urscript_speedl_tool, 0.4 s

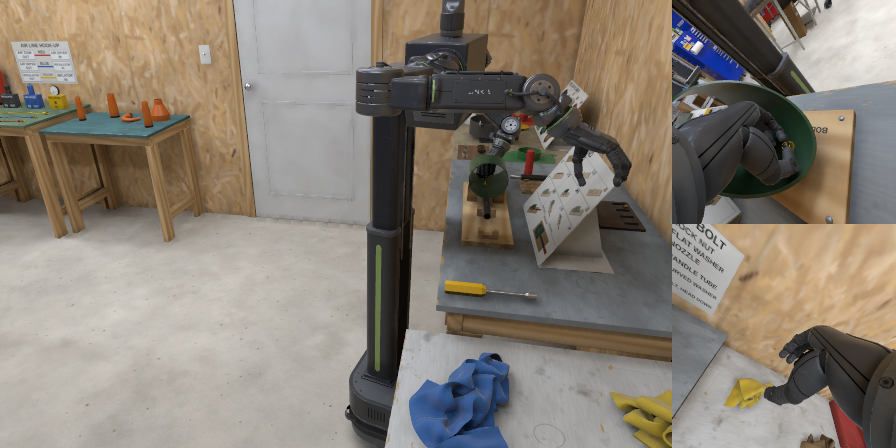R 489 343 877, 19 98 -9, 88 -21 -43, 45, tips 12 11 105, 18 67 105, 3 68 105, -11 68 102, -23 70 92. L 535 655 1719, 1 100 0, 85 -1 53, 3, tips 16 -26 90, 16 -48 91, 6 -36 59, -8 -34 52, -18 -34 47. Base. Camera 1595, -1 43 90, 100 3 0

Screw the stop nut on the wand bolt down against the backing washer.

speedl(in_tool([-0.001, 0.004, 0.003, 0.00, 0.00, 0.00]), a=5) # right
rq_move(114) # right
set_thumb([0.000, 0.000, 0.000]) # right
set_index([0.000, 0.000, 0.000]) # right
set_middle([0.000, 0.000, 0.000]) # right
set_ring([0.000, 0.000, 0.000]) # right
set_little([0.000, 0.000, 0.000]) # right
speedl(in_tool([0.002, 0.003, 0.000, -0.01, 0.01, 1.21]), a=5) # left
rq_move(253) # left
set_thumb([0.000, 0.017, 0.006]) # left
set_index([-0.002, -0.011, 0.003]) # left
set_middle([0.000, 0.000, -0.003]) # left
set_ring([0.000, -0.001, 0.002]) # left
set_little([-0.001, 0.000, 0.000]) # left
set_base([0.000, 0.000, 0.000])
